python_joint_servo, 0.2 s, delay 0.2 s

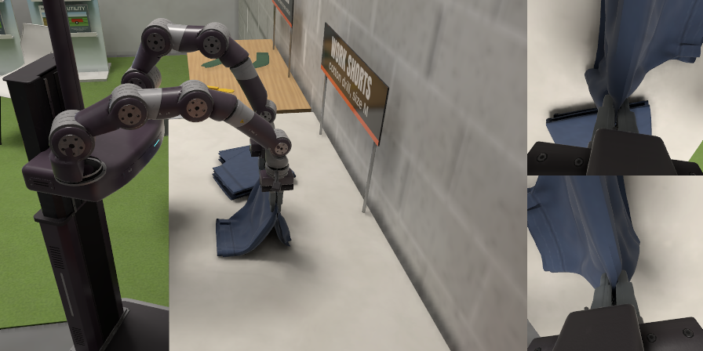R joints -29 65 12 53 0 50 -84, 533 69 963, 0 0 -100, 92 39 0, 9. L joints 10 27 51 73 0 29 -76, 447 256 963, -1 -1 -100, -92 -40 2, 8. Torso joints 846. Base. Camera 780 -1119 1857, -20 82 -54, 97 25 2
right.servo_j([-0.501, 1.140, 0.209, 0.924, -0.005, 0.866, -1.467])
right.gripper.move(0.009)
left.servo_j([0.172, 0.469, 0.897, 1.280, 0.005, 0.508, -1.334])
left.gripper.move(0.008)
torso.move(0.846)
base.move(0.000, 0.000, 0.000)

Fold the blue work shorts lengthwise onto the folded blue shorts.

right.servo_j([-0.501, 1.151, 0.200, 0.925, -0.009, 0.861, -1.463])
right.gripper.move(0.005)
left.servo_j([0.174, 0.476, 0.902, 1.274, 0.003, 0.503, -1.334])
left.gripper.move(0.006)
torso.move(0.880)
